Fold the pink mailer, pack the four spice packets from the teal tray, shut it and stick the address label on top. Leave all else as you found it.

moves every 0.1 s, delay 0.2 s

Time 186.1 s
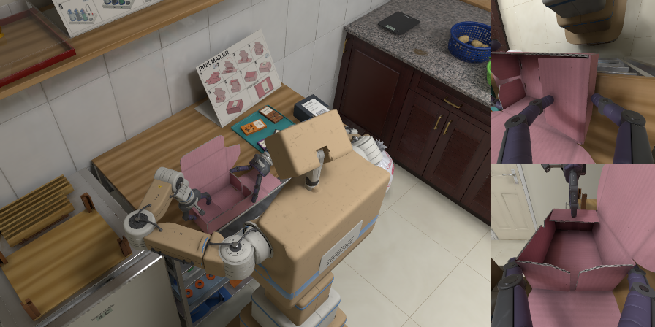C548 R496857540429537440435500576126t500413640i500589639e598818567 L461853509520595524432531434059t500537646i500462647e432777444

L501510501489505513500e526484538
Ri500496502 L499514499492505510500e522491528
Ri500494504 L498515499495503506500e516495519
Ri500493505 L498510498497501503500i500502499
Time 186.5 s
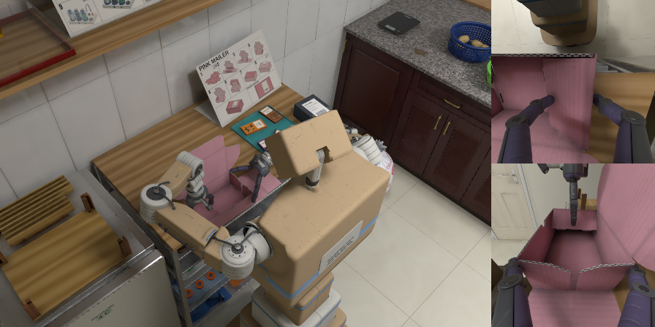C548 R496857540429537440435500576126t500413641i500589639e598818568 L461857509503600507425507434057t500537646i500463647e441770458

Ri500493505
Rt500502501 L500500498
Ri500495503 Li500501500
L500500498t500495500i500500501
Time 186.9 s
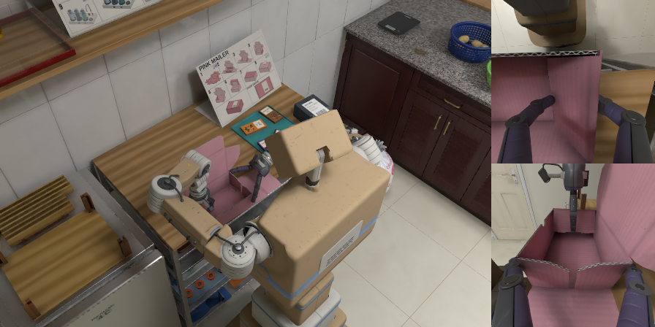C548 R496857540429537440435500576126t500413641i500586641e598818568 L460861509499600503424501435056t500537646i500464646e444769461

L499501497
L498502497t500500501
L498503497t500496499i500510499
L498504496i500509499
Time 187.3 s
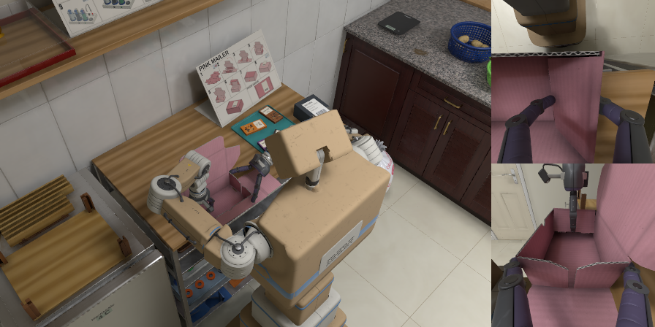C548 R496857540429537440435500576126t500414641i500585642e599818568 L460861509499600503424501435054t500534646i500464646e443770461

L497504496t500494499i500510499
L497504496t500495499i500508499
L497503496t500495500i500508499
L498503496t500494500i500509499
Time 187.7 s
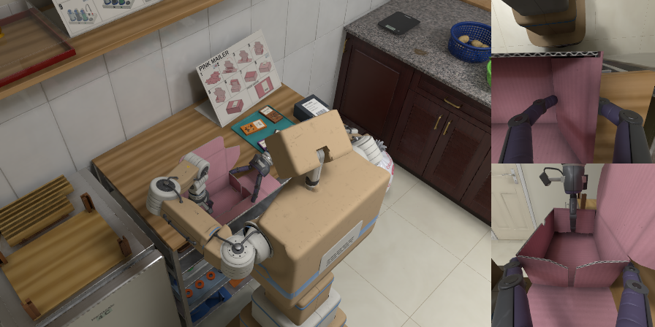C548 R496857540429537440435500576126t500414641i500584642e598818568 L459863508499600503424501435045t500531645i500469646e443771460

L498503496t500494499i500510498
L498503496t500493499i500512498
Lt500492498i500512497
L499500497t500492498i500512497
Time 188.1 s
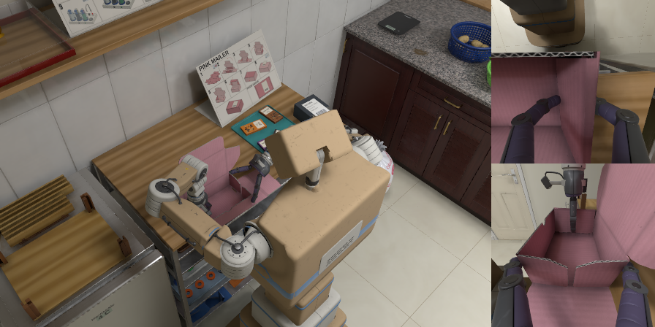C548 R496857540429537440435500576126t500414641i500584643e598818568 L458865507499600503424501435034t500525645i500475646e442772459

L499499497t500491498i500512497
L499498497t500490498i500512497
L499498498t500490498i500514496
L498498498t500489497i500517494
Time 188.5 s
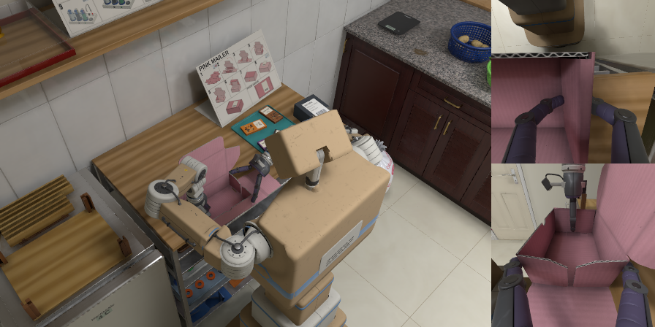C548 R496857540429537440435500576126t500414641i500584643e598818568 L457865506499600503424501435025t500521645i500479645e441772458

Lt500488496i500518493
L499498497t500487496i500520493
Lt500486495i500521492
L500498498t500486495i500523492
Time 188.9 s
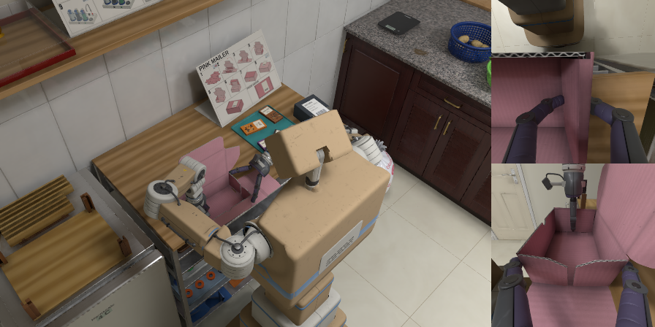C548 R496857540429537440435500576126t500414641i500583643e598818568 L456865506499600503424501435023t500520645i500480645e441772458

Lt500484494i500524490
hold
Lt500482493i500526489
Lt500482492i500526488
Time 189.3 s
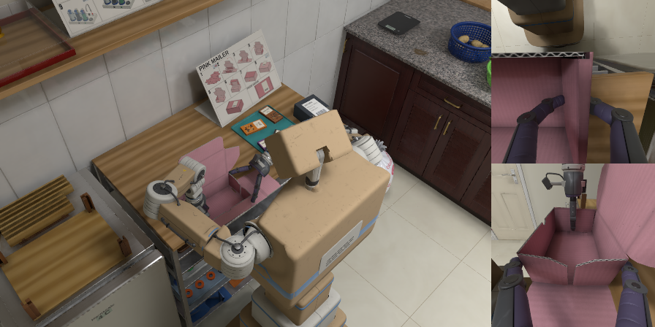C548 R496857540429537440435500576126t500415641i500583643e598818568 L456865506499600503424501435020t500519645i500482645e441772458

Lt500481492i500526488
Lt500480492i500525488
Lt500481492i500523488
Lt500481491i500521489
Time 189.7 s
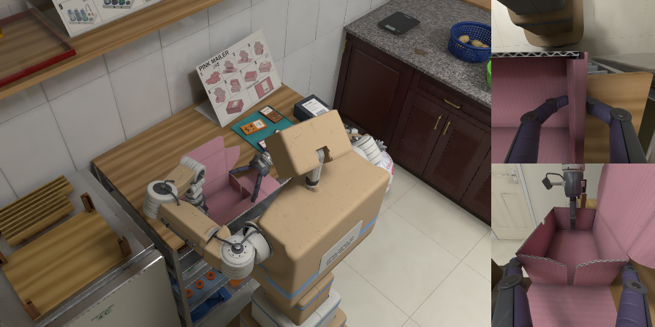C548 R496857540429537440435500576126t500414641i500584643e599818568 L456865505499600503424501435007t500514644i500490643e441772458

Lt500480491i500522488
Lt500480490i500524487
L501497500t500479490i500525486
Lt500479489i500526485
hold
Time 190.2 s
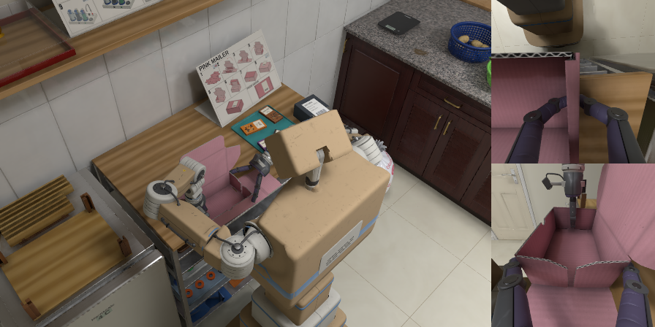C548 R496857540429537440435500576126t500414641i500584642e599818568 L456865505499600503424501435003t500512644i500492643e441772458

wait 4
R515497507501501500500
R531496517501502500500
R544495520500502500500
R545494516
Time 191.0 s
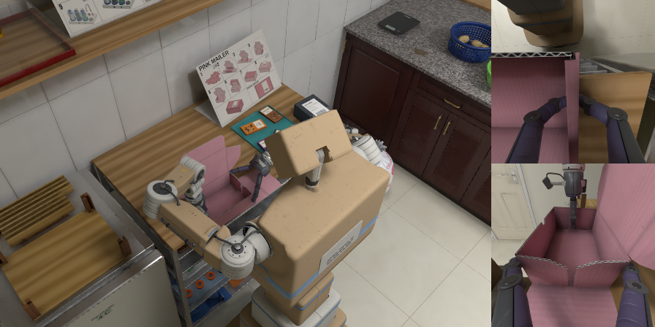C548 R500857542429538441436500577126t500415641i500583643e605816568 L456865506499600503424501435003t500511644i500492644e441772458

R530496509
hold
hold
L499498498
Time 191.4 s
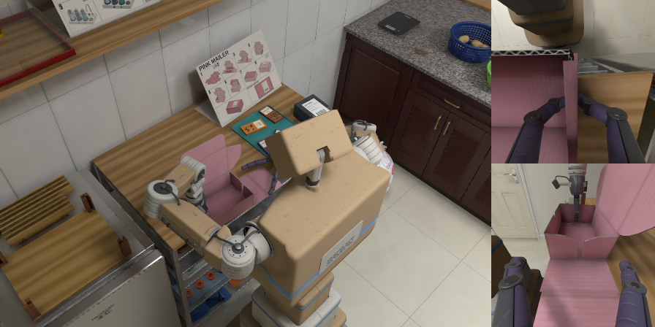C548 R514855549428537442437500578126t500415642i500582644e615813569 L456864506499600503424501435003t500511644i500491644e441772458

R499498499 L499497498
hold
hold
hold
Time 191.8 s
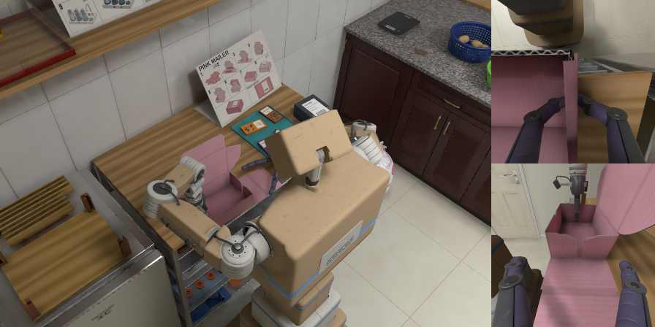C548 R514855549428537442437500578126t500415642i500582644e615813569 L456864506499600503424501435003t500511644i500491644e441771458

hold
R500498498
R499498497 L499499497
R498498497
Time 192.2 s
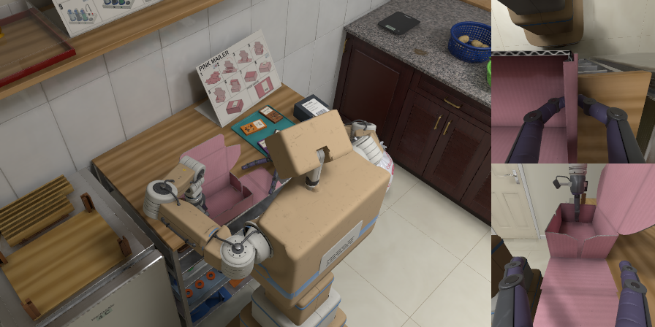C548 R514855549428537442437500578126t500415642i500582644e615813569 L456864506499600503424501435003t500511644i500491644e441771458

hold
L500498498
hold
R501497498t500508503i500490502
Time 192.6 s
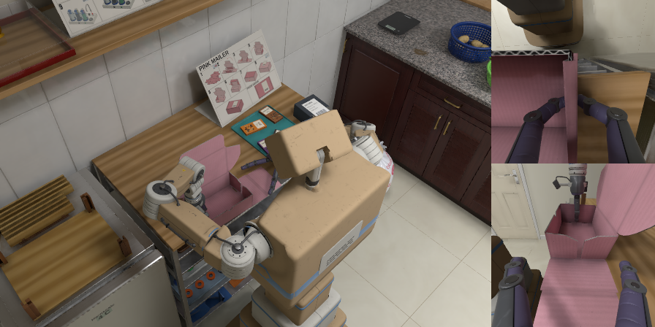C548 R513855548428537442437500578126t500415642i500582644e615813569 L456864505499600503424501435003t500511644i500491644e440771457

R504489493t500520504i500480502
R507479488499500501500t500517503
R503473485499500502500t500507501i500488500
R494473483499500502500t500498500i500488500
R479479480498500502500i500487500
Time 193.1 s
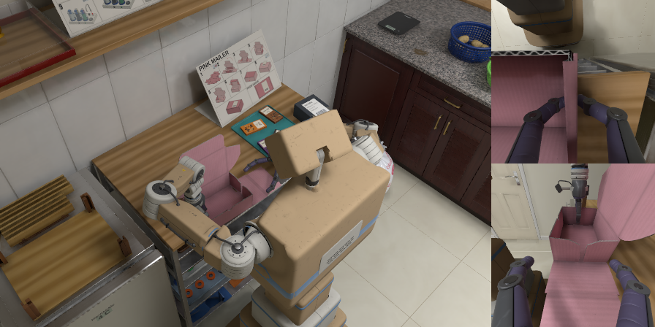C548 R515848545427536441437500578111t500433646i500561646e619812568 L456864505499600503424501435003t500511644i500491644e440771457

R466486478498500502500t500506500i500487500
R458493477498500502500t500511500i500488500
R455497477499500502500t500513500i500487500
R455499476499500502500t500511500i500488500
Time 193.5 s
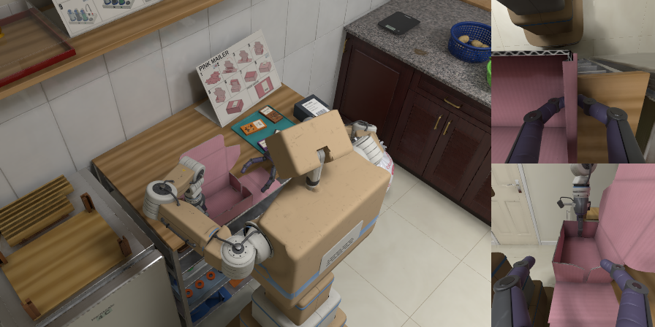C548 R505842537427533441437500578096t500435646i500548646e609816568 L456864505499600503424501435003t500511644i500491644e440771457

R456500476499500502500t500509500i500495500
R461501477t500509500i500496500
R468501478500501501500t500509500
R472502478t500510500
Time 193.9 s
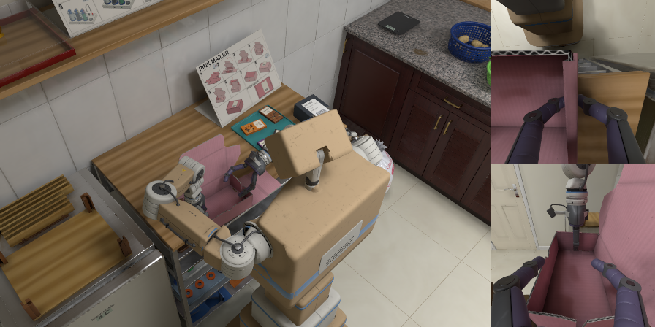C548 R484843527426529439437500577069t500451646i500537646e591821564 L455864505499600503424501435003t500511644i500491644e440771457

R473502479t500510500
R473502480500500501500t500501500i500496500
R472502479t500507499i500486498e471499489
R473502479t500502500i500497500e472498489
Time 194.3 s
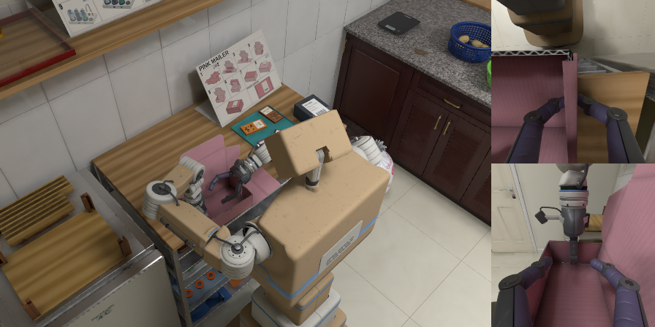C548 R473844519426529440437500578057t500461646i500535646e580823559 L455864505499600503424501435003t500511644i500491644e440771457

R473502479500501500500t500504500i500504501e471498487
R473503479t500501500
R474502480i500505500
R484500486
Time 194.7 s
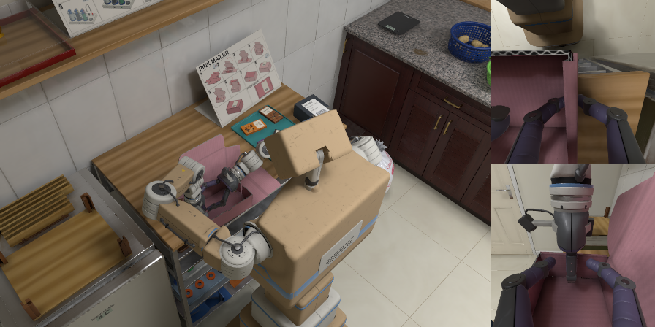C548 R460846510426528439437500578051t500465646i500533647e568823554 L455864505499600503424501435003t500511644i500491644e440771457

R494499494
hold
hold
hold
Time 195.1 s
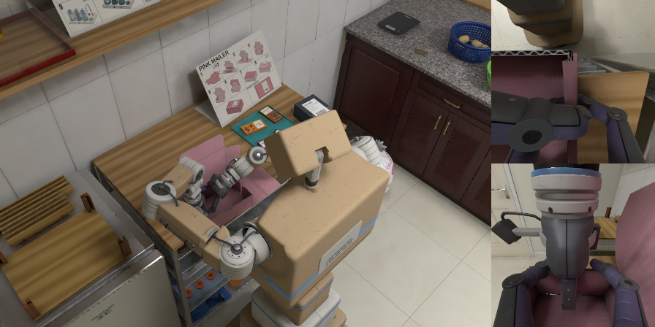C548 R455846506425528440437500578053t500465646i500535646e563822551 L455864505499600503424501435003t500511644i500491644e440771457

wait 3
R503499500
hold
hold
R501498500
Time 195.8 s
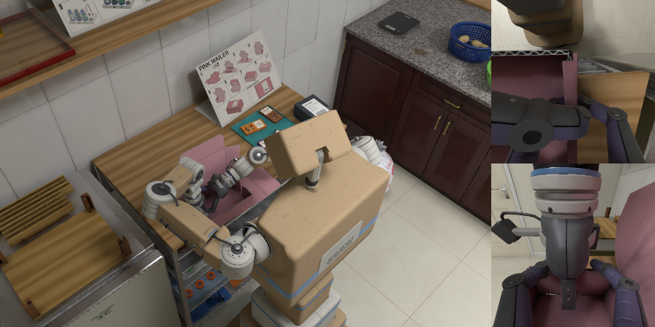C548 R456846506425528440437500578053t500465646i500535646e564823551 L455864505499600503424501435003t500511644i500491644e440771457

hold
R501499500 Lt500481490i500524486
R501501499 L501499499t500486493i500518491
R501504499 Lt500489495i500514494
R501506499 L501500499t500491496i500511495
R501506499 Lt500493497i500509496
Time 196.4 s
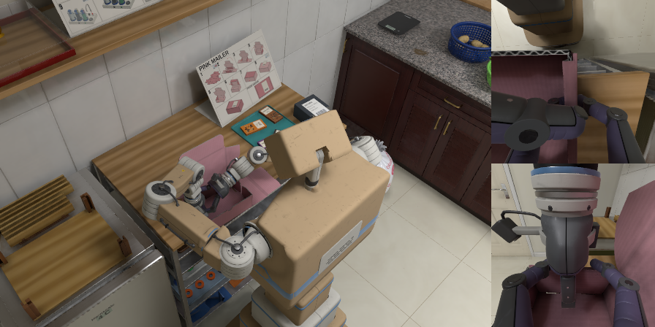C548 R456847507425528440437500578053t500465646i500535646e564823551 L455864505499600503424501435003t500511644i500491644e440771457

R501507499 Lt500493497i500507497
R501508499500501500500 Lt500492497i500508497
R502509499 L501497500i500508497
R502511499
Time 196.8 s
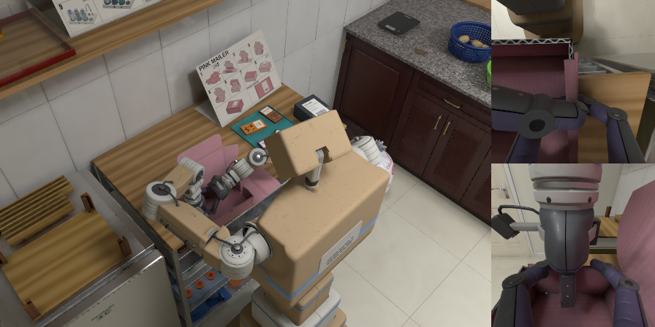C548 R455849506425527440437500578053t500465646i500534646e564823550 L455865505499600503424501435005t500512644i500490645e440772457

Ri500500501 Lt500493497
Li500508497
Li500507497
hold
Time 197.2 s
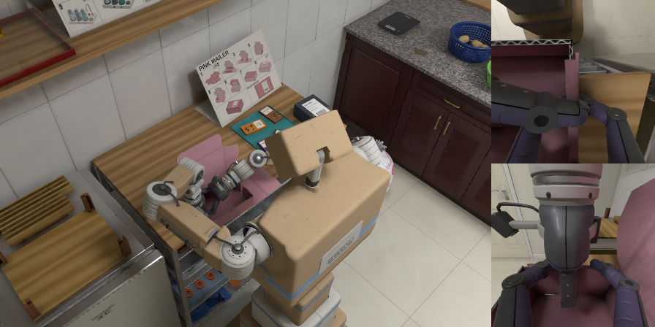C548 R455849506424526440438500578053t500465646i500535647e564824550 L455865505499600503424501435005t500512645i500490645e440772457

hold
R505501502t500497501i500502500 Lt500496499i500504499
R510491505i500503500 Lt500499500i500501500
R523486513t500497501 Lt500502500i500498500
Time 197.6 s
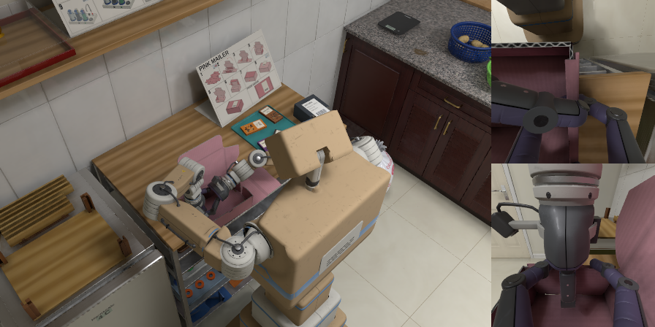C548 R456849507425527440438500578054t500464646i500535647e564824550 L455865505499600503424502435006t500511645i500489646e440772457

R536484522 Lt500505500i500497500
R545487528501499500500t500500499 Lt500510500i500490500
R548489530i500499500e542493525 L502496498t500522500i500478500
R548491529 L500486499t500524501i500474501
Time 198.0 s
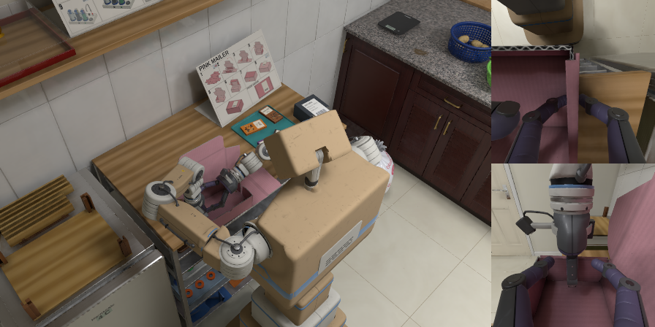C548 R468844515425529441438500578058t500462647i500537647e577824557 L455865505499600503424501435015t500517645i500485646e440772457

R547492528500501500500 L499474499499501500500e502480500
R547495528500503500500 L499468499499501499500e504472500
R549498527500505500500 L500466499499500498500
R549501525499507500500 L502468500499495497500t500501500
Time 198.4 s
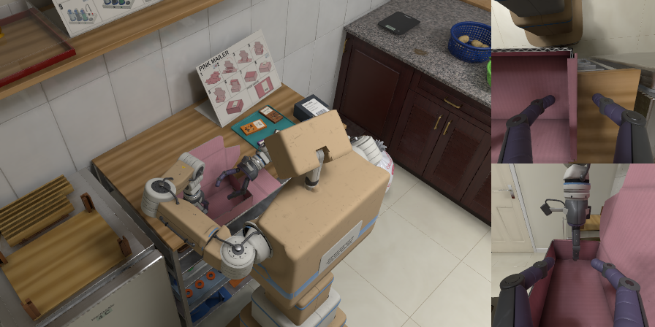C548 R488842528424530443440499580057t500462646i500536647e597822565 L455856505499600503423501436063t500540646i500461647e441764457

R550503525499509500500 L504470502500488494500e503481497
R550505522500511501500 L508477504501480491500e499487494
R548508516500513502500 L510484505502475489500
R543513506499515503500 L511491506503473489500
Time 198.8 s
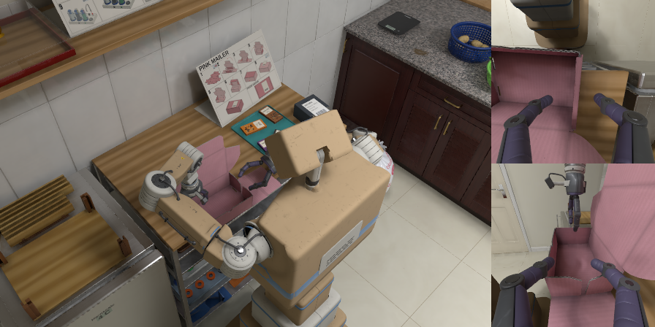C548 R509843539417529453451500587057t500462646i500536647e622817563 L457844507507600503435507424065t500541646i500460647e441756454

R538518496499517505500 L510496506503472489500
R534520489499519506500 L510499506502472488500
R532521487499519506500e532499470 L510500506501473488500
R530522486499519506500 L510502506501473487500
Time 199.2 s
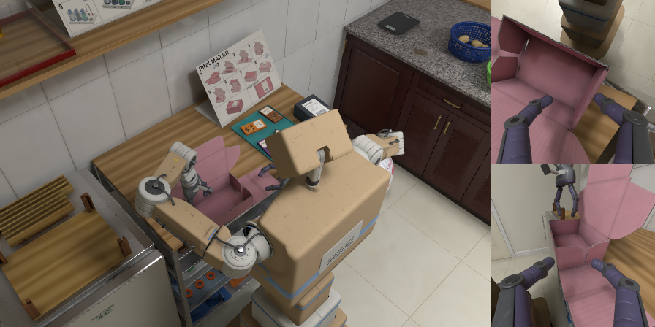C548 R526851539405523476476499597057t500462646i500536647e643812553 L462842510521597513477518404065t500541646i500460647e437761450

R530523486499519506500 L510505507500472487500
R528525487499519506500 L508508507499474486500
R525531489499518505500 L508510507498474485500
R514538494499512503500 L508512507497474485500
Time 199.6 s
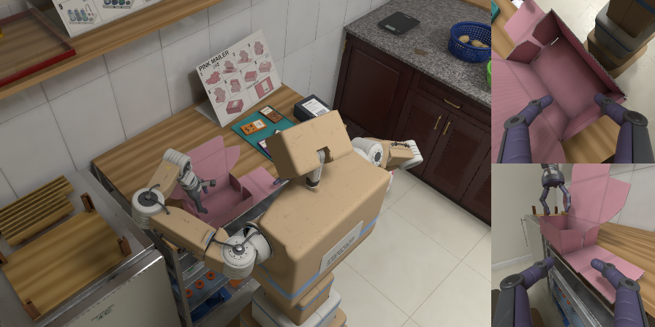C548 R537860535401516499499499600057t500462646i500536647e653815538 L466844514531593522513518403065t500541646i500460647e433769446

R502539500500506502500 L507513508497474485500
R497525503 L507514508497474485500
L507517508497476485500
R500500499 L509529506500485488500
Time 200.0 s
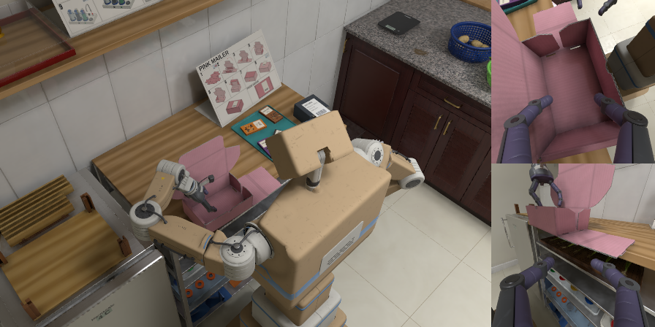C548 R540874535401512510510500599057t500462646i500536647e650824527 L469850518541586531552506415065t500541646i500460647e432780443

L509540505503494493500
L506530503503499497500
R500499499 L502511500
hold
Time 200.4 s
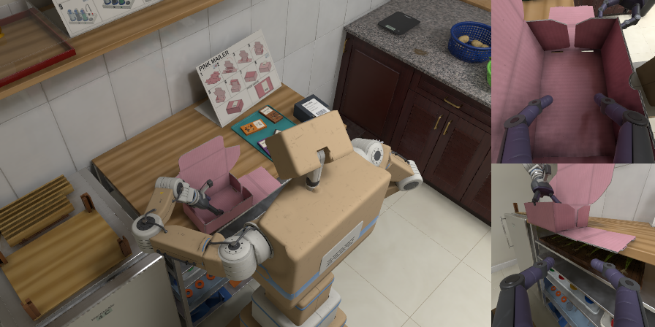C548 R540874535401512510510500599057t500462646i500536647e650824527 L473863521546580538563500423065t500541646i500460647e433792442

L500499498
hold
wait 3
R500499499
hold
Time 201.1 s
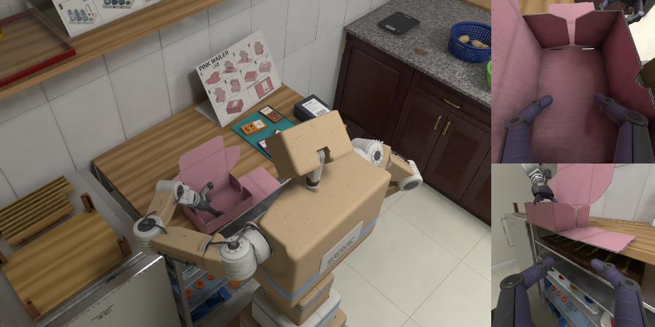C548 R540874535401512510510500599057t500462646i500536647e650824527 L473863520546580538563500422065t500541646i500460647e433792441

hold
R493499505 L500504501499499499500
R487499512500501500500 L500508502499498498500
R484499516 L500509502
R486499514 L500507500
R492499509 L500506499500500500500
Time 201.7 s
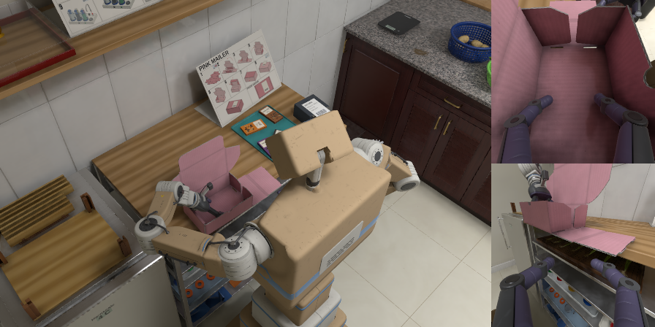C548 R536875540401512511511500599057t500462646i500536647e647826528 L472866521547580538564498423065t500541646i500460647e434794442

R497496503500500499500 L500507498
R499481499500500496500 Li500498501
R498466497500500494500 L501507497i500497501
R497466498504497493500
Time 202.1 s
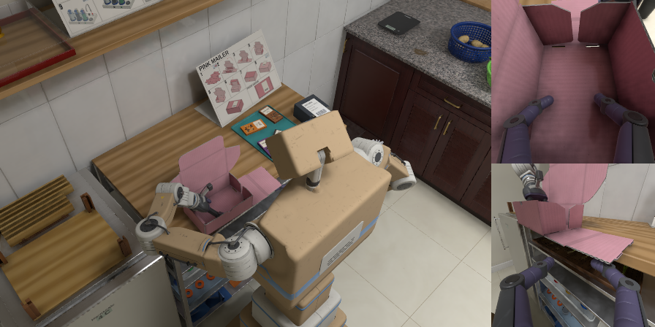C548 R533870542402516511511500599057t500462646i500536647e647826531 L472867522547579539564500423063t500541646i500461646e434795442

R496475499509494493500 Li500496501
R496482501513491494500i500501500 Li500496501
R497487501515490496500i500501500 Li500495502
R497488501515490497500
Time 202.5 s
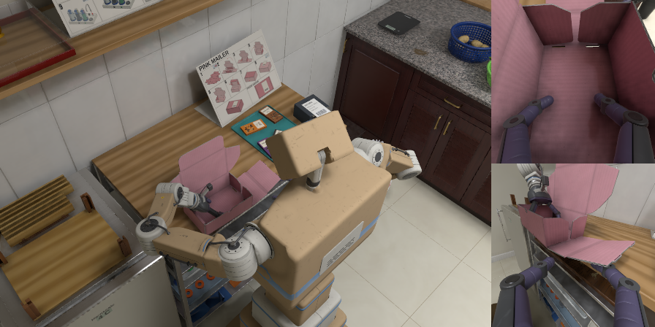C548 R532861542403523506503488599057t500462646i500536647e650818538 L472867522547579539564500423064t500541646i500461646e434795442

R496488501515490497500 Li500494502
R495489501515489497500
R494489501515489498500 Li500493502
R494489501515489498500i500502500
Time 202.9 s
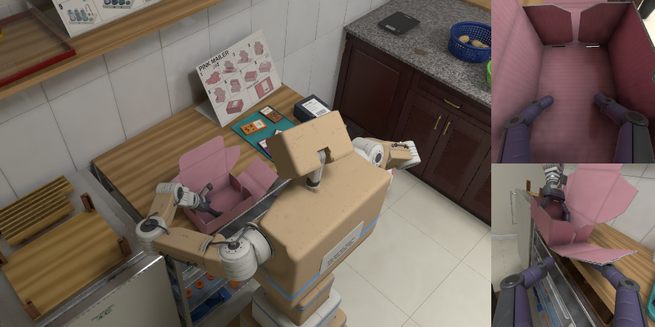C548 R531857542404527497488467594057t500462646i500536647e649813546 L472867522547579539564500423063t500541646i500461646e434795442

R494489501515489498500 Li500492502
R494490501515489498500 Lt500501500
R493490501515489498500 Li500491502
R492490500515488499500
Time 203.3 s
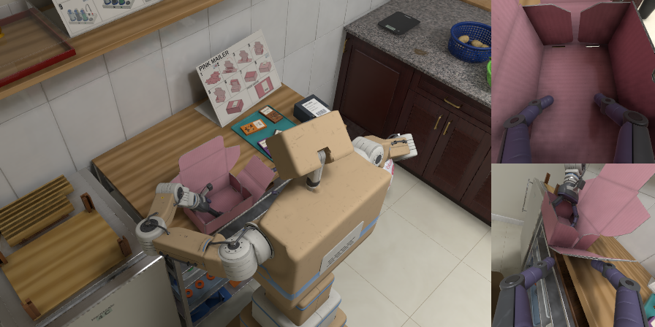C548 R528854543406532489473448581057t500462646i500536647e647810552 L472867522547579539564500423063t500541646i500461646e434795442

R491491500514488500500
R491492501514488500500 Li500490502
R490492501515488500500
R490492500515488500500 Li500489502
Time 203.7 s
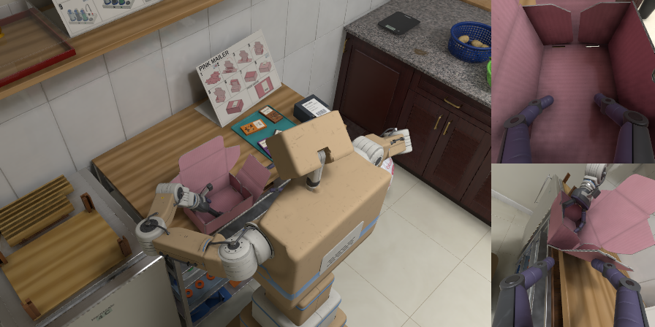C548 R525850543409536479459432560057t500462646i500537646e643809556 L472867522547579539564500424064t500541646i500461646e434795442

R489492500514488500500
R489492500514488501500 Li500488502
R488493501514488501500 Lt500501501
R488493500514488501500
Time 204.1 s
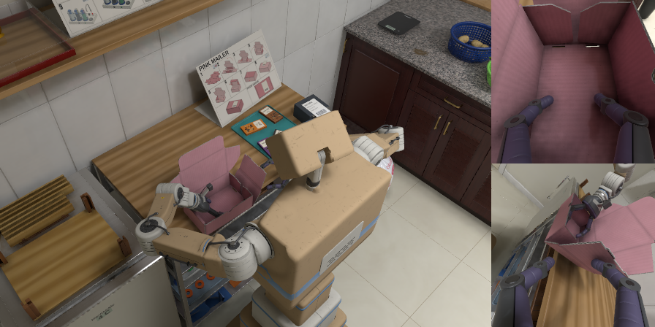C548 R521848543412540473452422540057t500462646i500536646e637810560 L472867522547579539564500424064t500541646i500461646e434795442

R487493500514487502500 Li500487502
R487494500513487502500 Lt500502500
R486494500513487502500
R486495499513487502500 Li500486501
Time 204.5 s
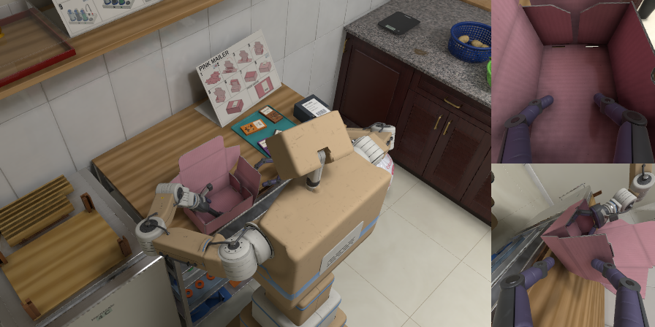C548 R516846544417543465450415515057t500462646i500536646e629811565 L472866522547579539564500423063t500541646i500461647e434795442

R485495500514487503500
R485496500513488503500 Li500485501
R486496500512489503500 Lt500502500
R491497499508493501500
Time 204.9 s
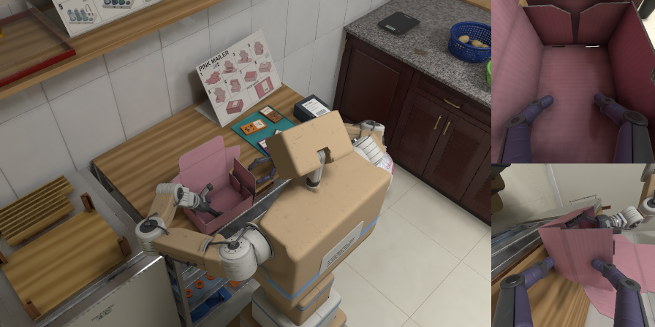C548 R510844544422547459453412489058t500462646i500537646e619812568 L472866522547579540564500424064t500541646i500461647e434795442

R497498499503497500500i500501501 Li500484501
R500499499
hold
R499499499501500499500 Li500483501
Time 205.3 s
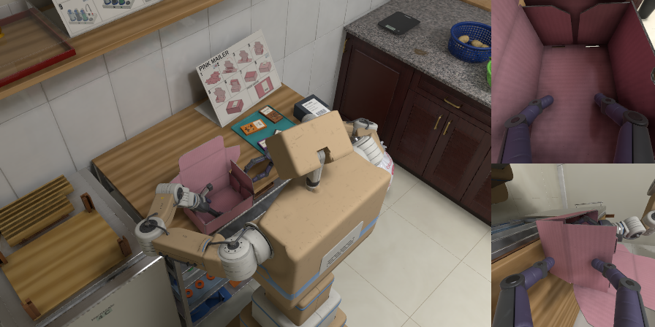C548 R507844544424549457455413480058t500462646i500537647e615811570 L472866522547579540564500423064t500542646i500461647e434795442

R493499498504497495500
R486499497508493491500
R482499497510491488500i500500499 Li500483500
R483500496511492487500
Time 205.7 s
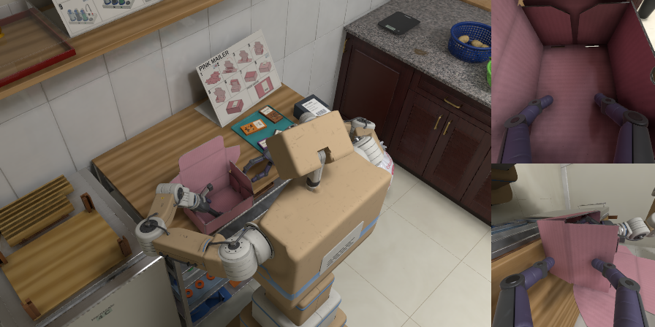C548 R505844543429556457451417473058t500462646i500537647e608810572 L472866522546579540564500424065t500542646i500460647e434795442

R484502491511495486500 Li500482500
R484506488511498485500 Lt500501500
R486510487511500485500i500501501e451479500
R488512488511500485500e454474498
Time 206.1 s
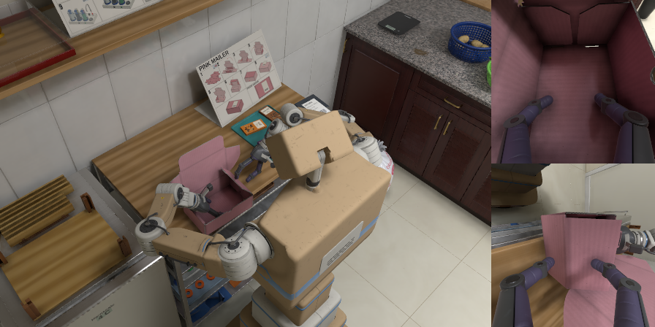C548 R498846541446574461439433457057t500462646i500536646e588804575 L473867522547579539564500423066t500542646i500459646e434795442

R491510491511500485500e455471495
R493507493511500484500e453470490
R495506495511500484500e455468487
R496505495511500484500e458468483
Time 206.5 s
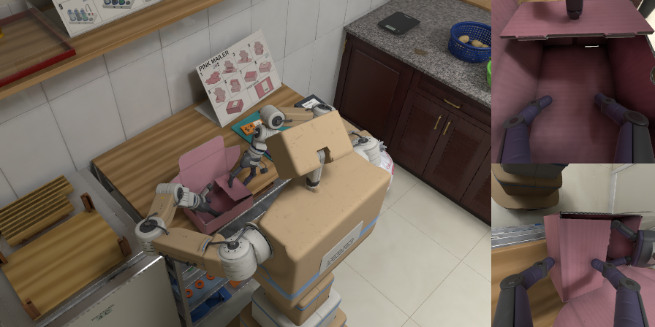C548 R495851538463589474427455448058t500462646i500537647e569792573 L473867522547579539564500423067t500542646i500459646e434795442

R498505496511500485500e461473479 Lt500501500
R498505497511500485500e462475474
R498508499511498486500e461478470
R498510500510495487500e466481468 Lt500501500
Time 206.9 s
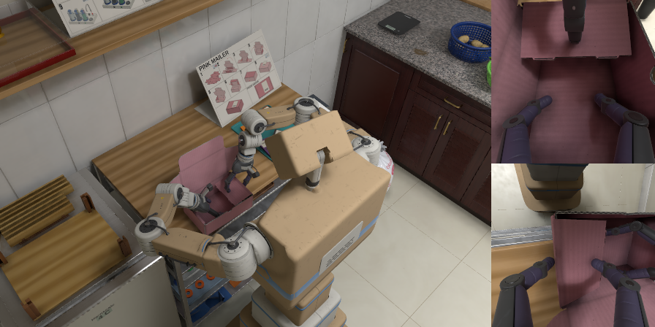C548 R494853537484598488420480443058t500462646i500537647e552780564 L473867522547579539564500423067t500542646i500459646e434795442

R500514501508495490500e474488473
R502515502505497494500e486496483 Lt500501500i500484501
R503510502502498498500e495500494 Lt500501500
R502504501i500499500 Lt500500501
